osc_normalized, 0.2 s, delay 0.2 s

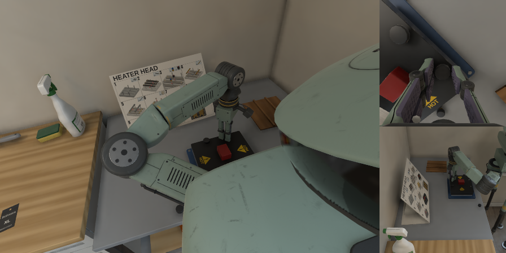R 560 -30 934, 0 0 -100, 69 -72 0, 30. Base. Camera 106 176 1459, 71 -10 -69, -25 -96 -11

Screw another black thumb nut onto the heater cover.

[0.000, 0.000, 0.000, 0.001, 0.000, 0.712, 0.50, 0.000, 0.000, 0.000]
